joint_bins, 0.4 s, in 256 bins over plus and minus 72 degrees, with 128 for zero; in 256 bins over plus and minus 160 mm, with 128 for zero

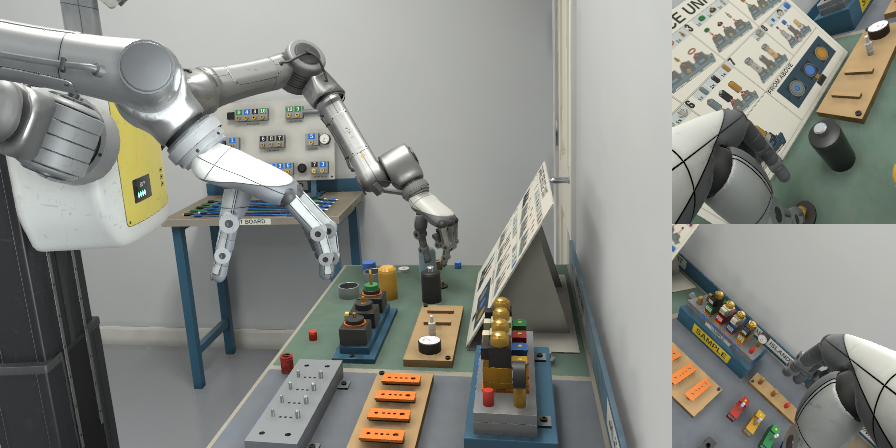R joints 65 125 -74 126 -86 40 -156, 423 -448 306, 0 0 -100, 100 0 0, 104, tips 9 -10 133, 25 112 135, 7 113 135, -11 113 131. L joints 86 69 -126 103 51 -2 44, 641 313 71, -1 -2 -100, -74 67 -1, 17, tips 15 -26 134, 16 -72 135, 7 -47 80, -11 -43 71. Torso joints 811. Base. Camera 570 -1200 535, -9 97 -24, 99 8 -8

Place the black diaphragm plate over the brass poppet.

128 128 128 128 128 128 128 255 128 128 128 128 128 128 128 128 128 128 128 128 118 126 136 122 125 125 128 32 128 129 128 127 128 128 127 128 128 128 128 129 128 128 128 128
